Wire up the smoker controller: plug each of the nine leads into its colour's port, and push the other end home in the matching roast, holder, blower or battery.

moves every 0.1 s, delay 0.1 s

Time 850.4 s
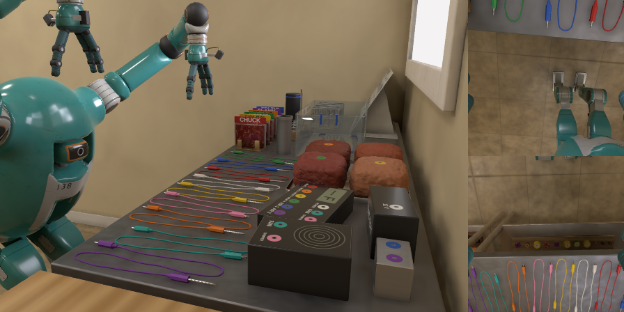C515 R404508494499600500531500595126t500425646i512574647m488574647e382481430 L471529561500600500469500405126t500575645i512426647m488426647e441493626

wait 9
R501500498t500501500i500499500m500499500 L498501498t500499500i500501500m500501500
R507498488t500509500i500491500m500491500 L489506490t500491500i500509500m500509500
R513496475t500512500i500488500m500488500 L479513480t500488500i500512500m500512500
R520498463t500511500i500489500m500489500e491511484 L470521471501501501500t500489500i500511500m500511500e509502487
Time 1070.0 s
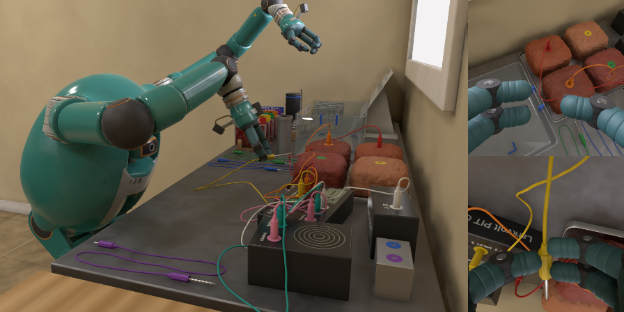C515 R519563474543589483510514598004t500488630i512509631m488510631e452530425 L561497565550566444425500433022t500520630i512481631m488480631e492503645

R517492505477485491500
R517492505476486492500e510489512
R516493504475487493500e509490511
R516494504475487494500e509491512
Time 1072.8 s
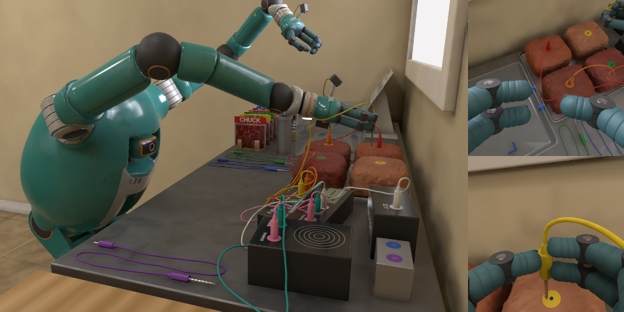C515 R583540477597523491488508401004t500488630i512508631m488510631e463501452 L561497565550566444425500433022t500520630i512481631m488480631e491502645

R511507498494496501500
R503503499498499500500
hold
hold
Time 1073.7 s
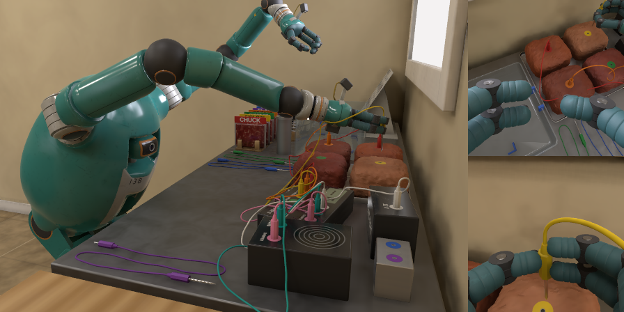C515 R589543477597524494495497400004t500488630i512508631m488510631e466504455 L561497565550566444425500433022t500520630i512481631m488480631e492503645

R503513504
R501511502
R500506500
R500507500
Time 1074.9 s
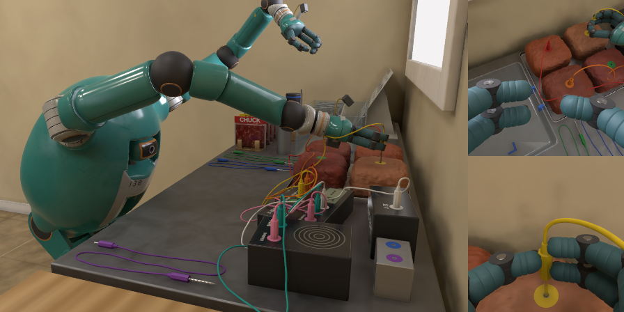C515 R590554478596527494495497400004t500488630i512509631m488510631e469510456 L560497565550566444425500433022t500520630i512481631m488480631e492504644

R501513500
R500516500500500501500
R501516499
R500520499
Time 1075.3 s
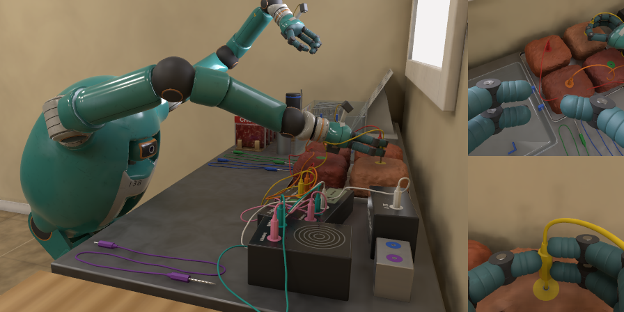C515 R590557478596526494495497400004t500488630i512509631m488510631e469512456 L560497565550566444425500433022t500520630i512481631m488480631e492504644

R500523500501500503500
R500520499
R499519499500500502500
R499520499500500503500
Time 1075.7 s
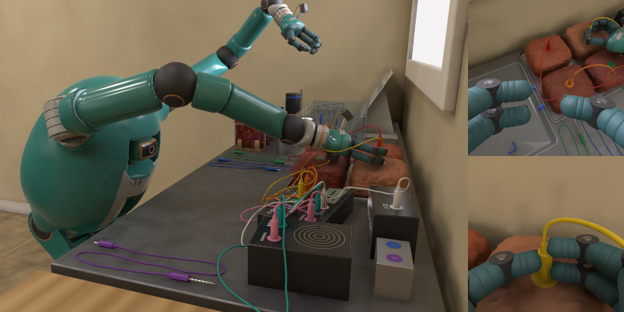C515 R590562478596527494495497400004t500488630i512508630m488510631e470515456 L560497566550566444425500433022t500520630i512481631m488480631e492504644

R499524499
R499525499
R499524499
R500519499
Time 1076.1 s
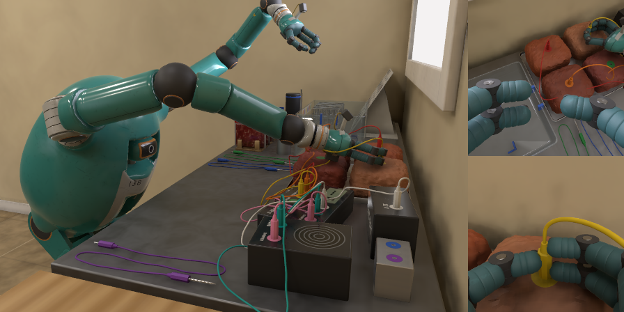C515 R590562478596527494494497400004t500488630i512508630m488510631e471516456 L560497566550566444425500433022t500520630i512481631m488480631e492504644

R500513499500499502500
R500507499500499500500
R501502499500500499500
R501501499
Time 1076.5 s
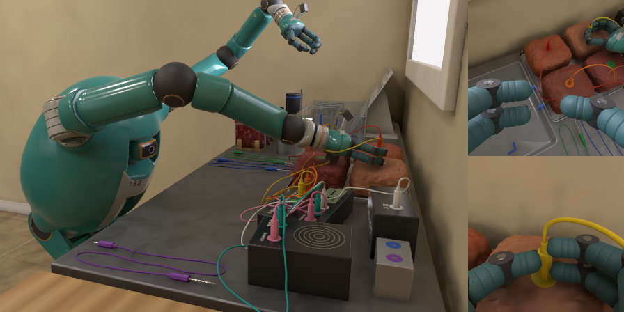C515 R590562478596527495495497400004t500488630i512508630m488510631e470515456 L560497565550566444425500433022t500520630i512481631m488480631e492504644

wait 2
Rt500519486i500487491m500482489
Rt500509494i500496496m500493495
Rt500496499i500507499m500504498
Rt500491501i500511500m500509499
Rt500490502i500511501m500510500
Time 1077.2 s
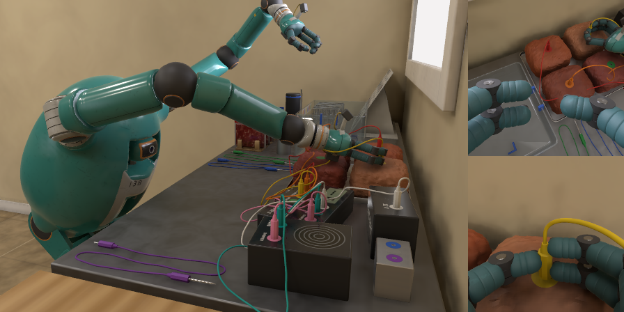C515 R590562478596527494495497400004t500488630i512509630m488510631e470515456 L560497565550566444425500433022t500520630i512481631m488480631e492504644

Rt500491501m500508501
Rt500497500i500503501m500503501
Rt500500499
R497498501i500499500
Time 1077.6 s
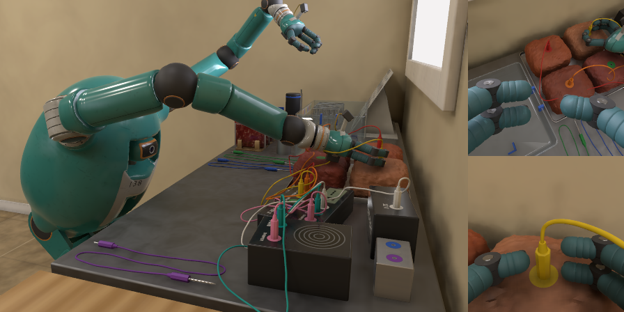C515 R590562477596527494495497400024t500478630i512520630m488519631e470515456 L561497565550566444425500433022t500520630i512481631m488480631e492504644

R491494501
R485490502500500499500t500501500
R481489504500500497500
R482484510500498495500
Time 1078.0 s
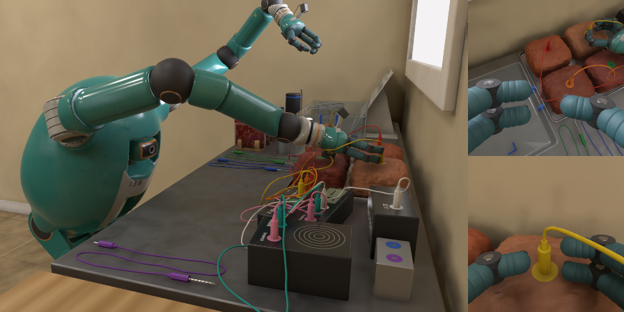C515 R588560478596527494495497400023t500479629i512519631m488520631e468512453 L561497565550566444425500433022t500520630i512481631m488480631e492504644

R488480517499496493500
R495476522499493491500
R500473526499492490500
R501472526499492491500
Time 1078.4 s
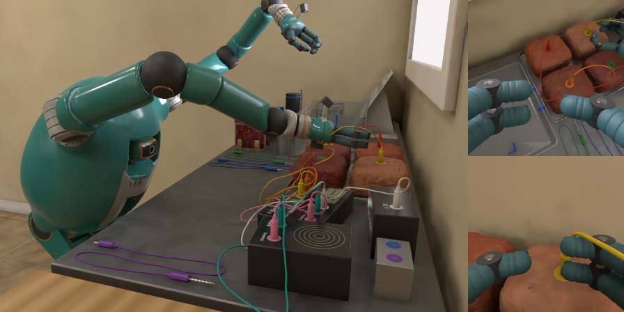C515 R581551485599516500501497400022t500480629i512519631m488519631e465510449 L561497565550566444425500433022t500520630i512481631m488480631e492504644

R501472525499492492500
R501478517500494495500
R501490507500497498500
R500498501500499499500
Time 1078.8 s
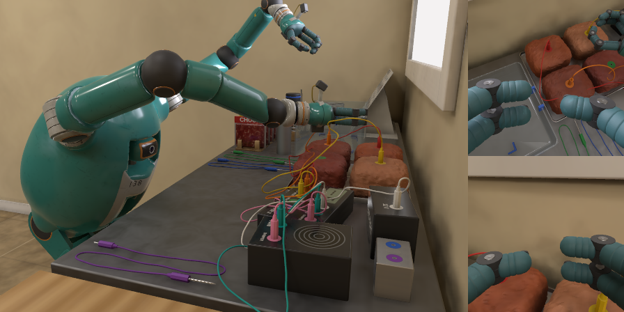C515 R582539495599506511511495401022t500480629i512519631m488519631e465509450 L560497565550566444425500433022t500520630i512481631m488480631e492504644

hold
hold
R500500500
L499498500
L495488499498501501500
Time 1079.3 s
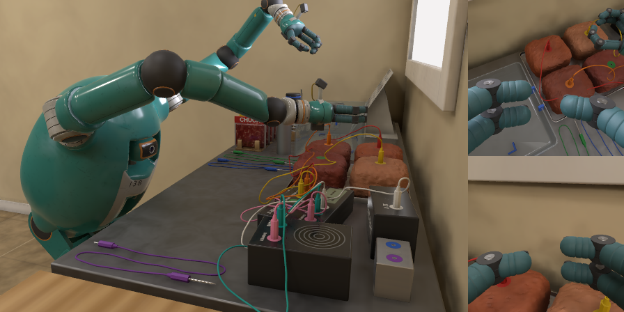C515 R582539496599505512512495401022t500480629i512519631m488519631e465509450 L560497565550566444425500433022t500520630i512481631m488480631e492504644

L490478498494503502500
L488474496489506506500
L488475494483508509500
L489480491479508512500
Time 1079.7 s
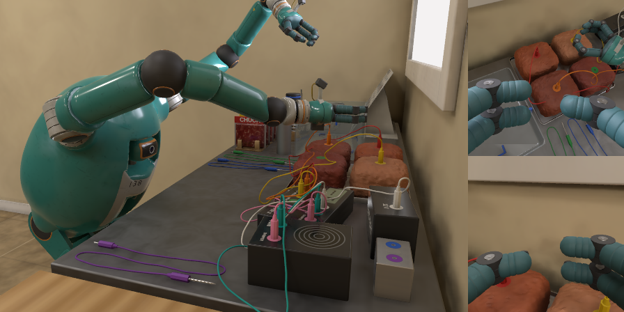C515 R582539495599505512512495401022t500480629i512519631m488519631e465509450 L557491565546564438423494436022t500520630i512481631m488480631e492502643

L489484490478508515500
L488492488478507516500
L488501486479504518500
L490509487479502519500
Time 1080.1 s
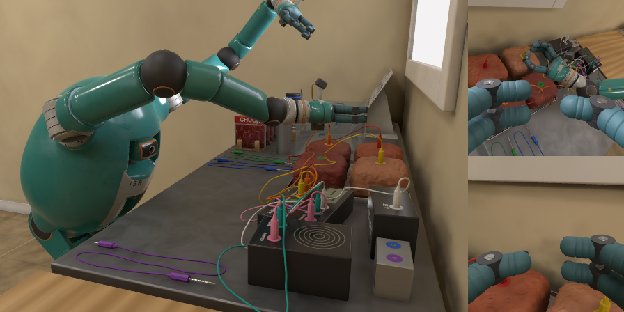C515 R582539496599505512512495401022t500480629i512519631m488519631e465509450 L551482559524545414422456456022t500520630i512481631m488480631e493506645

L492514490480501520500
L493516492481499521500
L493516493482498522500
L494517494483496523500
